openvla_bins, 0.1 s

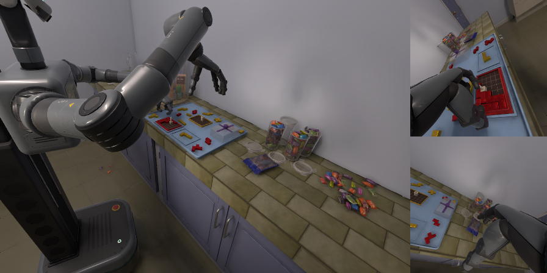R 1 -169 680, -7 84 54, 90 -19 40, 96, tips 17 -11 123, 29 104 124, 6 105 125, -18 105 121. L -252 -147 1162, -9 84 54, -90 -30 31, 23, tips 17 -19 107, 26 -74 109, 6 -43 75, -13 -40 67. Base. Camera 1345, 8 -84 -54

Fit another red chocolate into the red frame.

128 128 128 128 128 128 255 128 128 128 128 128 128 128 128 128 128 128 128 141 121 139 130 105 113 67 128 128 128 128 128 128 128 128 128 128 128 128 128 128 128
